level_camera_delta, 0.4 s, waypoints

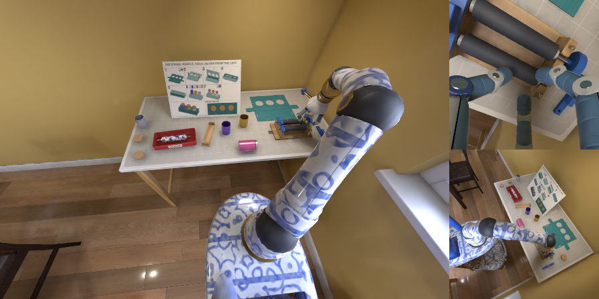R 410 534 564, -3 98 19, 100 2 9, 32, tips 0 -24 147, 21 12 147, -21 12 147. Base. Camera 643, 0 82 58, 100 0 0

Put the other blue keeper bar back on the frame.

R644546489502501498499t500500500i500500500m500500500 B500500500
